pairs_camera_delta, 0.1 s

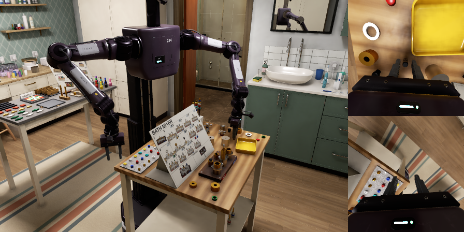R -295 202 1314, 1 92 40, -98 10 -20, 47. L 387 119 1685, 1 92 39, -42 36 -83, 30. Base. Camera 814, -1 -92 -40

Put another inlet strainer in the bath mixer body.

R: position x=+0 y=+0 z=+0 | L: position x=+0 y=+0 z=+0 grip=-19 | base forward=+0 left=+0 turn_left=+0.0
